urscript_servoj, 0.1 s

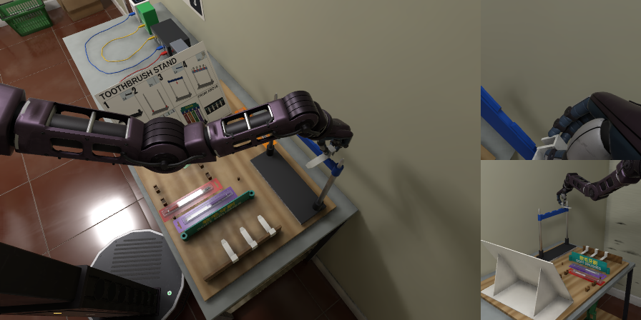R joints 1 57 78 46 10 -61 -25, 134 -806 329, -21 -15 -97, 47 -88 4, 10, tips 13 28 104, 21 51 105, 5 51 105, -9 36 47, -18 36 42. Torso joints 924. Base. Camera -221 -584 893, 52 0 -86, -6 -100 -4
servoj([0.0219, 1.0009, 1.3591, 0.8046, 0.1826, -1.0681, -0.4305])
rq_move(222)
set_thumb([0.013, 0.028, 0.104])
set_index([0.021, 0.051, 0.105])
set_middle([0.005, 0.051, 0.105])
set_ring([-0.009, 0.036, 0.047])
set_little([-0.018, 0.036, 0.042])
set_torso([0.924])
set_base([0.000, 0.000, 0.0000])

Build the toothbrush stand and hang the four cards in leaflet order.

servoj([0.0216, 0.9867, 1.3535, 0.8093, 0.1773, -1.0529, -0.4271])
rq_move(255)
set_thumb([0.015, 0.043, 0.099])
set_index([0.019, 0.042, 0.102])
set_middle([0.005, 0.046, 0.102])
set_base([0.000, 0.000, 0.0003])
